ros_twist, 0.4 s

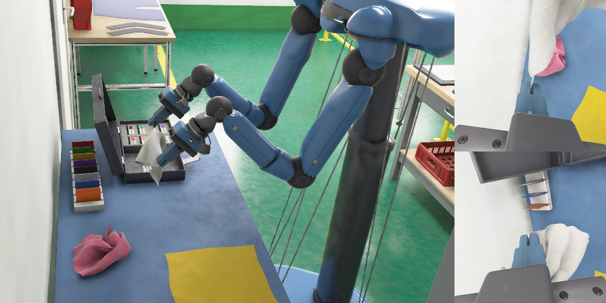R 614 -109 295, 70 0 -72, -72 0 -70, 2. L 614 133 296, 70 0 -71, -71 -1 -70, 2. Base. Camera 792 1448 1102, -23 -83 -50, -97 23 8

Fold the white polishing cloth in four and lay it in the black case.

right_twist: {linear: {x: -0.071, y: 0.003, z: 0.058}, angular: {x: 0.00, y: 0.00, z: 0.00}}
right_gripper: {position: 0.003}
left_twist: {linear: {x: -0.073, y: -0.002, z: 0.058}, angular: {x: 0.00, y: 0.00, z: 0.00}}
left_gripper: {position: 0.003}
cmd_vel: {linear: {x: -0.001, y: 0.000}, angular: {z: 0.000}}
